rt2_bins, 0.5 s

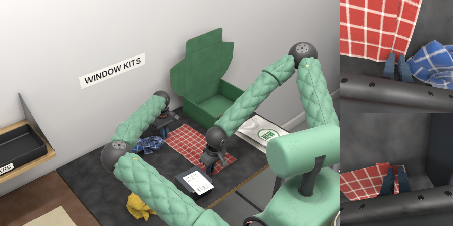R 550 -101 16, 10 1 -99, -1 100 0, 10. L 869 -97 15, -12 0 -99, -1 100 0, 9. Base. Camera -289 776 1223, 63 -50 -59, -63 -78 -2

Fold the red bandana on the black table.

0 128 125 128 128 127 128 167 128 126 128 129 128 128 166 128 128 128
